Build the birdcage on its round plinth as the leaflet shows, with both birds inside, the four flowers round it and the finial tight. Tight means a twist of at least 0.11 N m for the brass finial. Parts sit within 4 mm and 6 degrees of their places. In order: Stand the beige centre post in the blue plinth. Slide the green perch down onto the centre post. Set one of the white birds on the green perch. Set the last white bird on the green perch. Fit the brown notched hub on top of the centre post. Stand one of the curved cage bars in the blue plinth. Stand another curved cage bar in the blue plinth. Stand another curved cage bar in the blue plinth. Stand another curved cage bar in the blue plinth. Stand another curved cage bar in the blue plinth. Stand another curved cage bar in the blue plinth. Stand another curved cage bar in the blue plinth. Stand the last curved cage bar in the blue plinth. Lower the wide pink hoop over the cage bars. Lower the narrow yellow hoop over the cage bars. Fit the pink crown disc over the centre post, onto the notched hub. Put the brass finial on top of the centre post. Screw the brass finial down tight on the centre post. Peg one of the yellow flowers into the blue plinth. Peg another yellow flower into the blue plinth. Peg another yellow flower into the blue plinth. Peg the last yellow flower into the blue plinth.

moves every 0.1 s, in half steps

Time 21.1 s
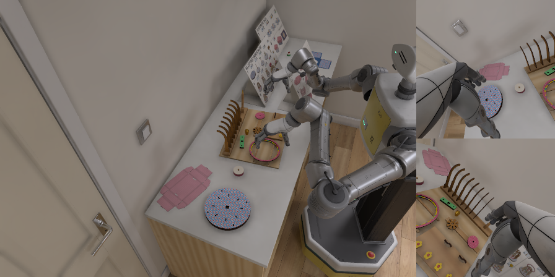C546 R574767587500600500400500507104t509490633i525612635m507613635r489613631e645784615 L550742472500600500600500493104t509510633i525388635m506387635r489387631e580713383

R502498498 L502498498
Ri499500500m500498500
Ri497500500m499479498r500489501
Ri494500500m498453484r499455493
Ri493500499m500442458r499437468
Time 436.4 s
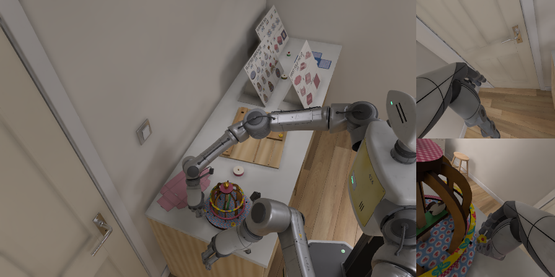C546 R470813434515599502491503400016t516533634i526566636m507565636r488547561e535722480 L498722345500600500597500523104t509510633i525388635m506387635r489387631e554693269

R504500502500500502500t498505498r501499502
Rt497505498
Rt497505499
Rt497505499
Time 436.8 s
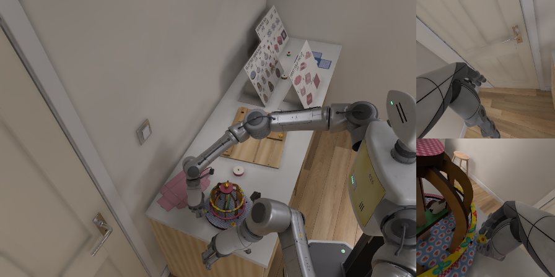C546 R470813434515599502491503400016t516533634i526566636m507565636r489546563e535722480 L498722345500600500597500523104t509510633i525388635m506387635r489387631e554693269

Rt497505499
R506498505t497505499
Rt497505499
Rt497505498
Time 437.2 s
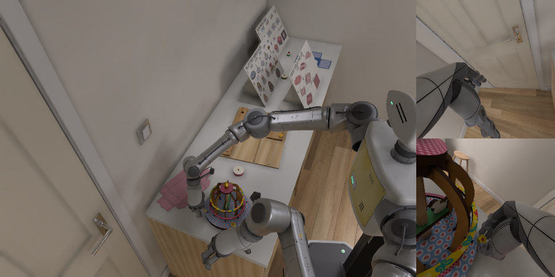C546 R470813434515599502491503400016t516533634i526566635m507565636r489546563e536721481 L498722345500600500597500523104t509510633i525388635m506387635r489387631e554693269

Rt497505498
Rt497505498
Rt497505499
R510496503498502500500t497505499
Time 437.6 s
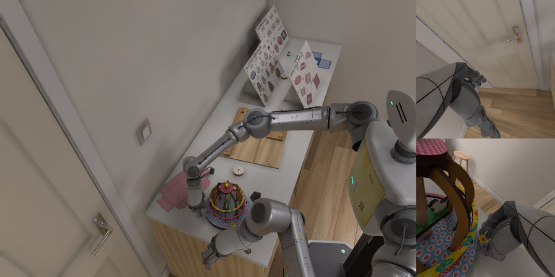C546 R470813434515599502491503400016t516533634i526566635m507565636r489546563e536722481 L498722345500600500597500523104t509510633i525388635m506387635r489387631e554693269

R517496507496504500500t497505499
R521498508496504500500t497505499
R521498508496504500500t497505499
R514498505t497505499
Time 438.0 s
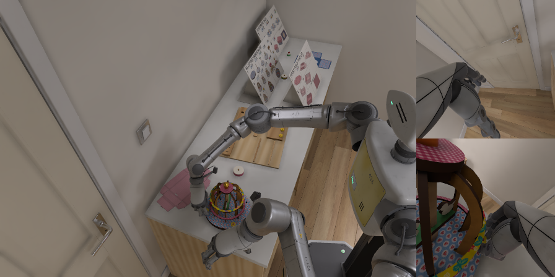C546 R473813435515599499489501401016t516533634i526566635m507565636r489546563e537720488 L498722345500600500597500523104t509510633i525388635m506387635r489387631e554693269

R506500502t497505498e499502492
Rt497505498
R502502500t497505498
R504504502t497505499
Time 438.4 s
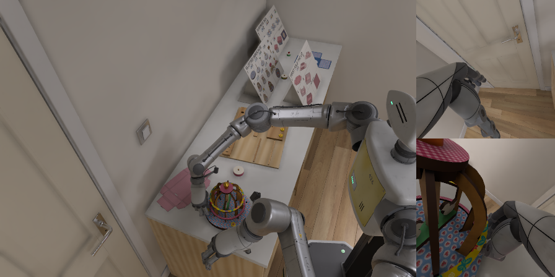C546 R474814436515599499488500401016t516533634i526566635m507565636r489546563e537720488 L498723345500600500597500523104t509510633i525388635m506387635r489387631e554693269

R504502502t497505499
Rt497505499
R504498502t497505499
Rt497505499
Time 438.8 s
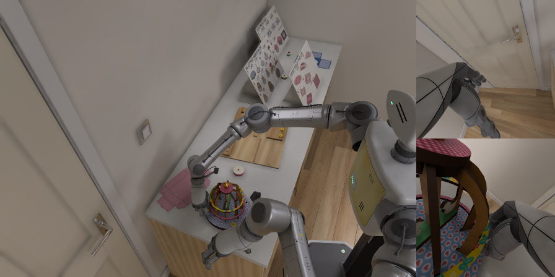C546 R474814436515599498488500401016t516533634i526566635m507565636r489546563e537721487 L498722345500600500597500523104t509510633i525388635m506387635r489387631e554693269

Rt497505499
Rt497507498i499496499
Rt498511497i499494498m499496498
R504500500t498514496i499492498m499495498r500500499
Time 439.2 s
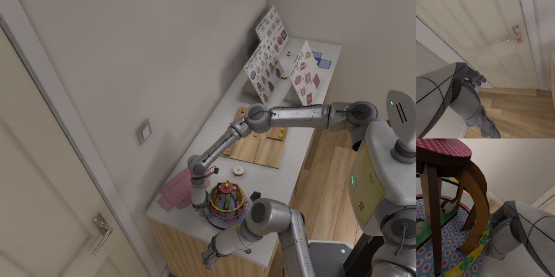C546 R474815436515599499488500401016t516534634i526566636m507565636r489546563e537721488 L498722345500600500597500523104t509510633i525388635m506387635r489387631e554693269

Rt498514496i499492497
R502498502t498514496i499491497m500495498r499501498
Rt498514496m500495498
Rt498514495i498491497
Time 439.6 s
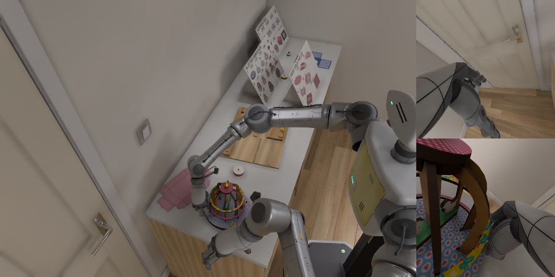C546 R474815436515599499488500401014t516534634i527565635m506564635r489546561e537721487 L498722345500600500597500523104t509510633i525388635m506387635r489387631e554693269

Rt498514496m500496499
R504500500t498514496
Rt498514496
R504500502t498514496
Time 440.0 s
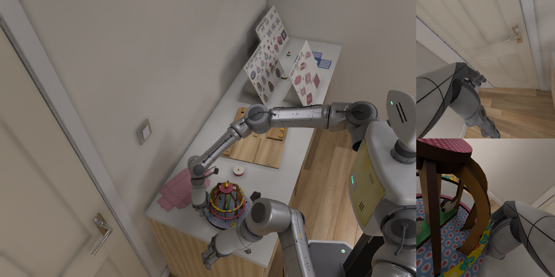C546 R474815436515599499488500401014t516535634i526565635m506564635r488547561e537721487 L498722345500600500597500523104t509510633i525388635m506387635r489387631e554693269

R504502502t498511497i498492498m500497499
Rt499504499i499497499m500499499
Rt500499500i500500499m500501500
Ri500501500
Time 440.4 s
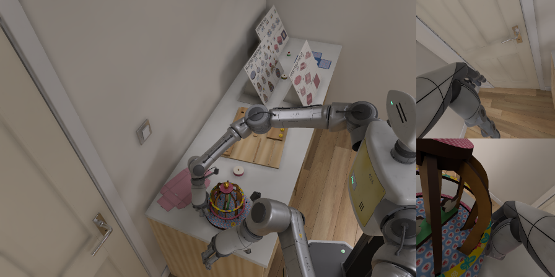C546 R474816436515599499488500401015t516534634i526566636m506564635r488547561e537721487 L498722345500600500597500523104t509510633i525388635m506387635r489387631e554693269

Rm500501500
Rt500499500i500501500m500501500
Rt500498500i500502500m500503500
Rt499495500i500506500m500506500r500499503
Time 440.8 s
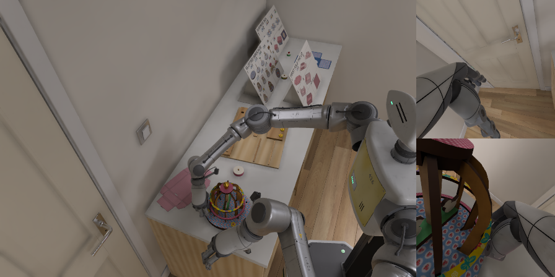C546 R474816436515599499488500401019t515532634i526568635m506566635r488547561e537721487 L498722345500600500597500523104t509510633i525388635m506387635r489387631e554693269

Ri500505500m500506500r501498506
Rt500498500i500503500r501497507
Rr500498506
R502490502t500501500r500499505
